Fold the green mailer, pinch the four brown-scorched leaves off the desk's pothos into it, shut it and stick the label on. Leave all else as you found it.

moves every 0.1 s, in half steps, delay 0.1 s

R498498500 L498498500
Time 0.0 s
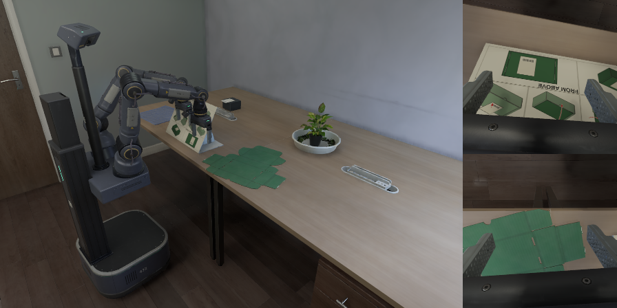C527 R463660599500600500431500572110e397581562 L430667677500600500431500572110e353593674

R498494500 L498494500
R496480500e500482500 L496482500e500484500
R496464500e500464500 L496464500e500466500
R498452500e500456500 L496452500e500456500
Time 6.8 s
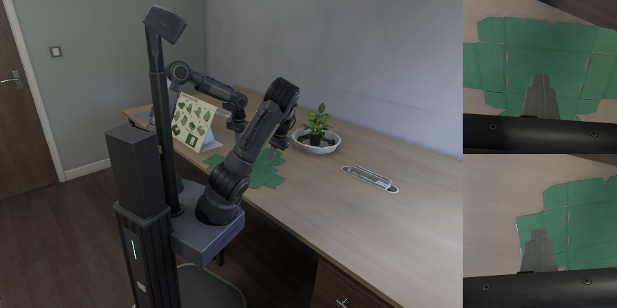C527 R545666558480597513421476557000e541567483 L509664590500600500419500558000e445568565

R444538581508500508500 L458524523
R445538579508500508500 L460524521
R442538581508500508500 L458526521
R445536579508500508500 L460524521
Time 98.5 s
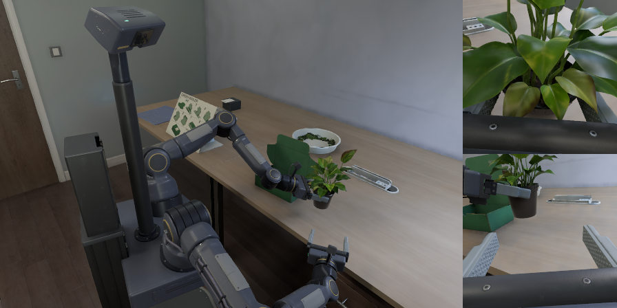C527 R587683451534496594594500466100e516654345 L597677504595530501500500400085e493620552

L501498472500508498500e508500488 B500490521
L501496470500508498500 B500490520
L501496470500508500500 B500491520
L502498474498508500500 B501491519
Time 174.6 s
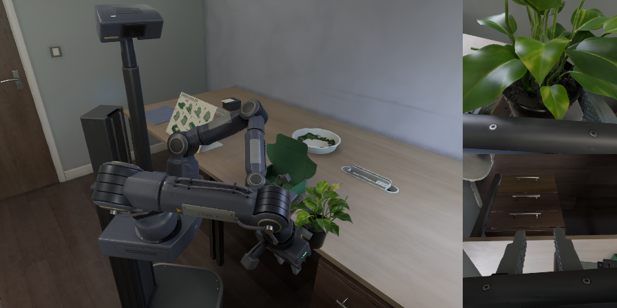C527 R533641377528593525433500574032e443584379 L564653422575529441438500421085e523600528

B501534429
B501532433
B501531438
B501527445
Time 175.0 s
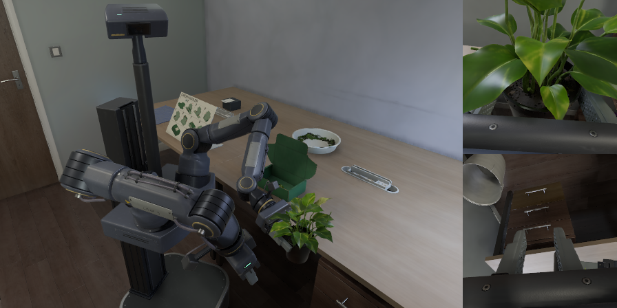C527 R511641372532593519448500585032e421584393 L551653410563529428424500435085e531600521

B501525449
B500522455
B500518463
B500514470
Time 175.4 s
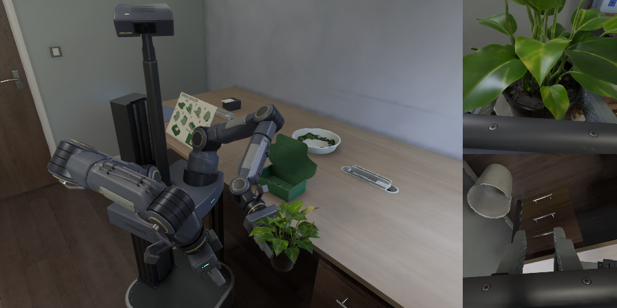C527 R492641371535593514463500593032e408585406 L537653403549529418414500448085e536600515

B500511477
B500508484
B500504491
hold
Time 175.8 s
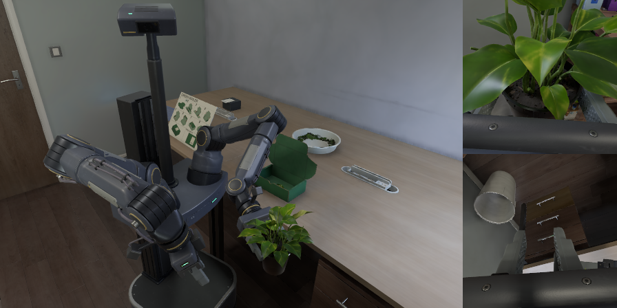C527 R484641372535593511469500595032e402585413 L532653400544529415411500454085e538600512

hold
hold
hold
L533468541500492500500
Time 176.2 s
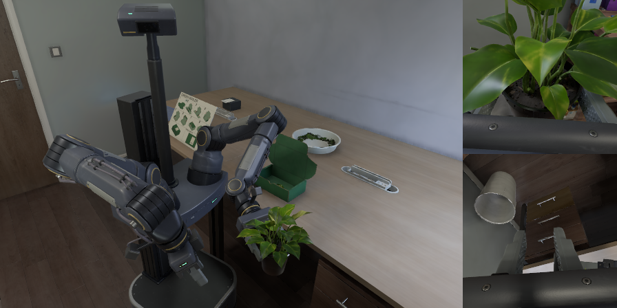C527 R484641371535593511469500595032e401584414 L532653400544529415411500454085e538600512

L565440579500482500500
L578426595498478500500
L576432593500480500500
L582436594500478500500
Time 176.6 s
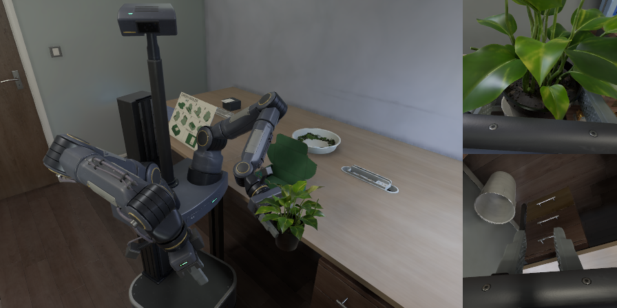C527 R484641372535593511469500595032e402584414 L545642415554529421417500444085e540591524

L582442594500476500500
L588452598500476500500
L594460602498474500500
L596472600498472500500
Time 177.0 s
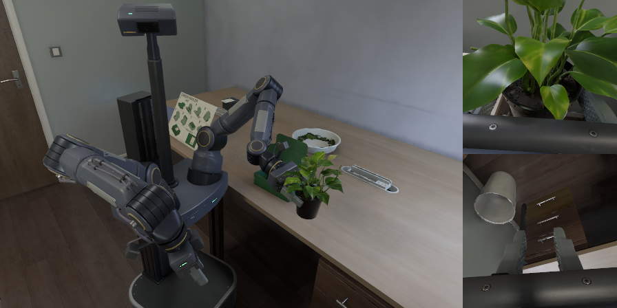C527 R484641371535593512469500595032e402585414 L563631436566529431428500430085e537580543

L598478598500472498500
L594482598500472498500
L594482600500472500500
L592484602500472500500
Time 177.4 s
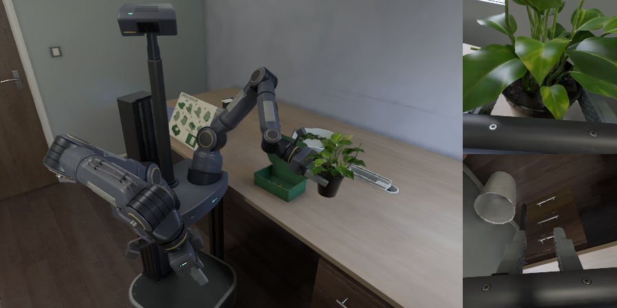C527 R484641372535593511469500595032e402585413 L584626457580529447444500417085e534575557

L592486604500470500500
L586490610500470500500
L578492615500472498500
L568498623498472498500
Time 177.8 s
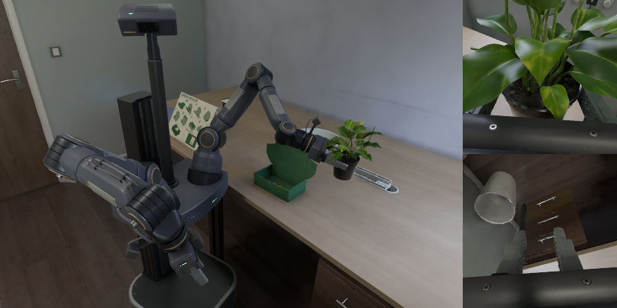C527 R484641372535593511469500595032e402585414 L604624480589529465464500407085e530572566

L558502623498472500500
L556504627500472500500
L554504625500474500500
L556506631500472500500
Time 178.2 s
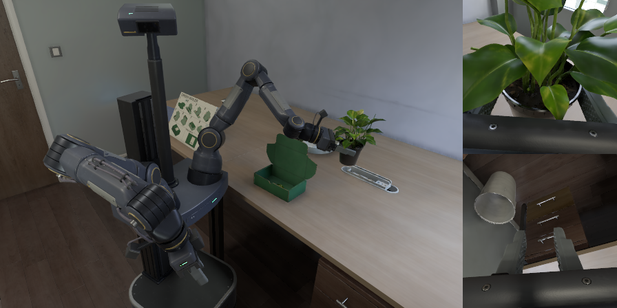C527 R484641372535593511469500595032e402585414 L617625507594529484483500401085e525570573

L554504629500472500500
L552504629500472498500
L550504625500474498500
L548506629500472500500
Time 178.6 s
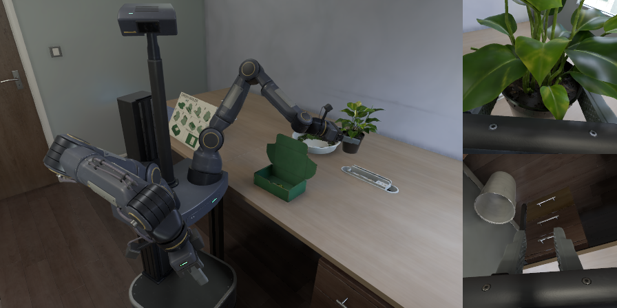C527 R484641372535593511469500595032e402585413 L629626535596529504504499400085e523570578

L542508629500472500500e510512520
L532512635500474500500
L522516634500474500500
L512518632500476500500
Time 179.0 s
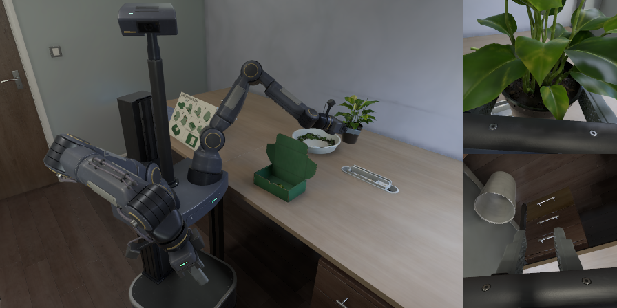C527 R484641372535593511469500595032e402584413 L638629564593529523524500403085e524572582

L506522632500476500500
L500522634500476498500
L499522638500476498500
L497522638500476500500
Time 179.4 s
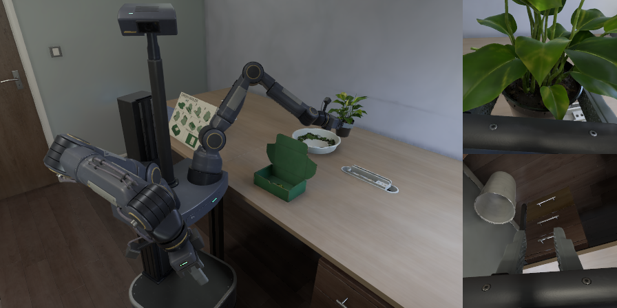C527 R484641372535593511469500595032e402584413 L639634593587529539541499409085e524574586

L498522632500476500500
L498524632500476500500
L498530634500476500500
L498536628500478500500
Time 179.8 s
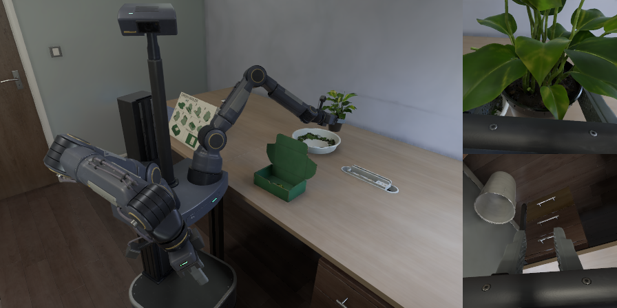C527 R484641372535593511469500595032e402585413 L639640622579529554557499418085e527578591

L496542626500480500500
L494548622500482498500
L494556622500482498500
L496560618500484500500
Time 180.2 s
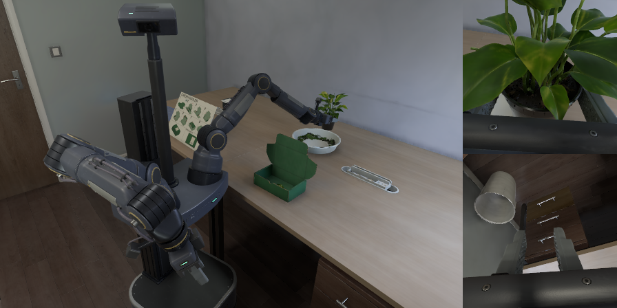C527 R484641372535593511469500595032e402585413 L639650650570529565568499427085e533588597

L496562618500484500500
L494566616502484500500
L494574602502486500500
L495592570500490500500
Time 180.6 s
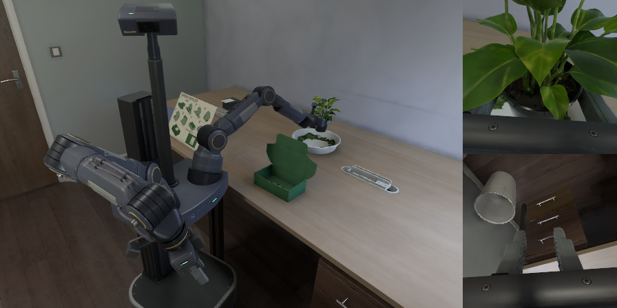C527 R484641372535593511469500595032e402585413 L638665675561529573577500436085e540604605

L497602540500494498500
L498568514
L498522502
L498496498500500500500
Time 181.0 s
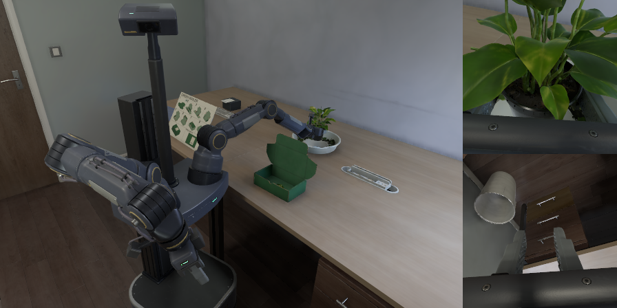C527 R484641372535593511469500595032e402585413 L638682684559529576579499439085e544623609

hold
L500496498
hold
L498502500
L494528506
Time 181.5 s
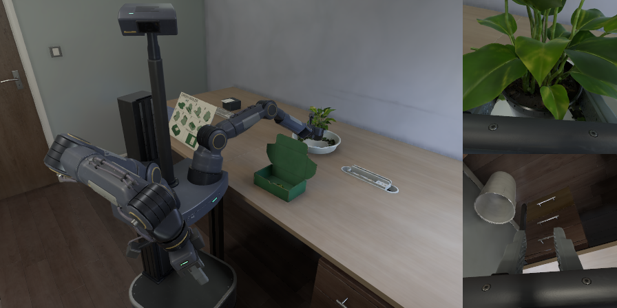C527 R484641372535593511469500595032e402585413 L638682683558529576579499439085e544623609

L492556510
L494552508
L496532504
L498510500
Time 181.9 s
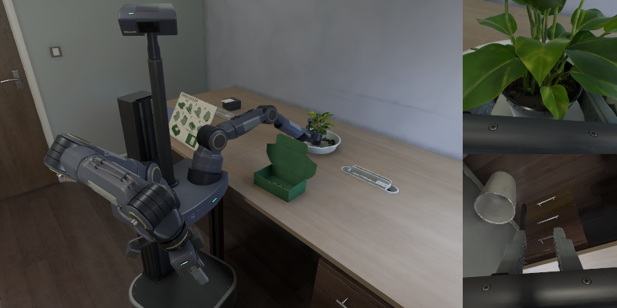C527 R484641372535593511469500595032e402585413 L637692685558530576579499439085e545631610

hold
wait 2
L498498500500500500500
hold
hold
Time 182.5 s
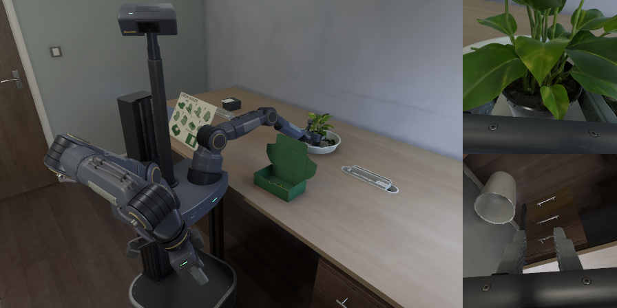C527 R484641372535593511469500595032e402585413 L637693685558529576579500439085e545632610

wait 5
L498498500500500500525
hold
hold
hold
hold
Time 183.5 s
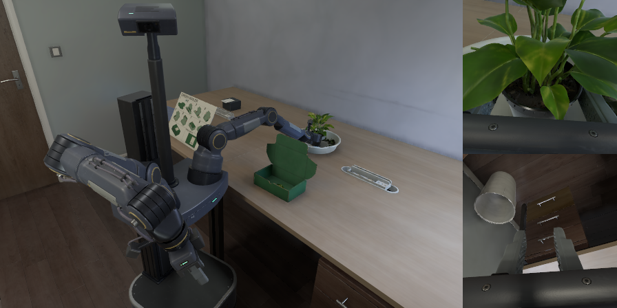C527 R484641372535593511469500595032e402585413 L637693685558529576579500439092e545632610

hold
L496496498
L488492486494500502500
R502500504500498500500 L477486472490500506500
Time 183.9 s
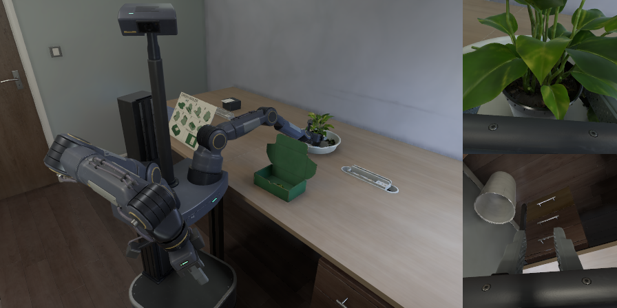C527 R484641372535593511469500595032e402585413 L637693685558529576579500439110e545632610

R522500518500494500500 L461474453492500506500
R539500535500488500500 L449466439496500504500
R549498543500486500500 L445462431498500502500
R549498543500486498500 L451462427500504504460
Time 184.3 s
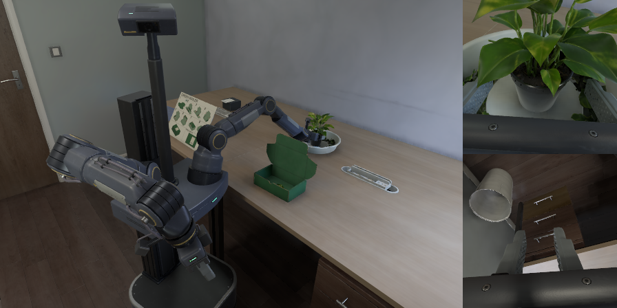C527 R488641375535593512466500594032e404585413 L631689677557535574579500439110e541616610

R551498543500484498500 L481456422508526518460
R549498543500484500500 L516454416515548530460
R549498543500486500500 L530454415521558534500
R549498543500486500500e534514485 L528454414523560534460
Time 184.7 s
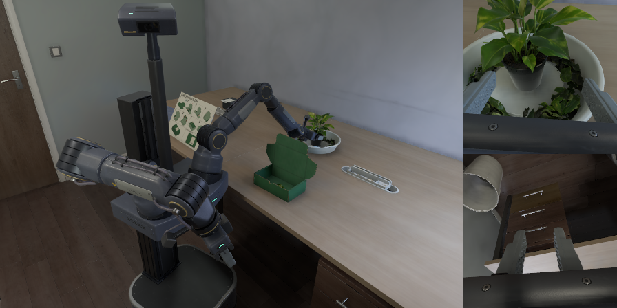C527 R500641385533593517454500589032e411586410 L626679658566539565566513426096e536599606

R549498543500486498500 L524456414525560532460
R549498541500486498500 L520458412527560529462
R549498541500486500500 L516462410530560525500
R551498545500484500500 L514462408532562523500
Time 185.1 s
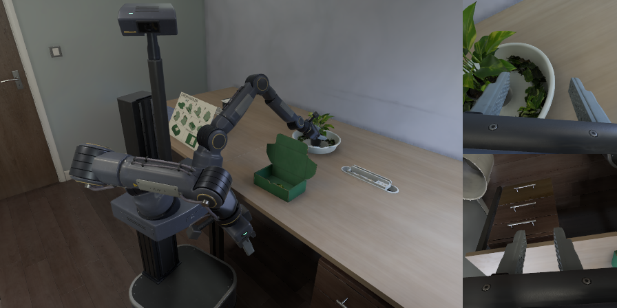C527 R512641394531593520445500584032e419588408 L631670639579546540522540411069e530588602

R549500543500486500500 L510466408532562519500
R543500539500488500500 L506468406534564517500
R524498522500492498500 L502472408534562513500
L500474408534562511500
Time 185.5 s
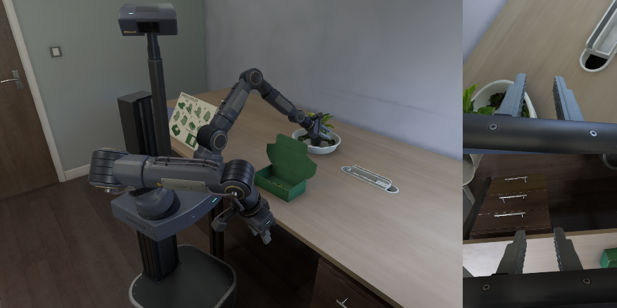C527 R523641404528593523436500577032e429590407 L634663619584553514474561425032e523584604

R498498500 L498472406536562507500
L498474408536562505500
L496476408534564503500
L496474412534564499500
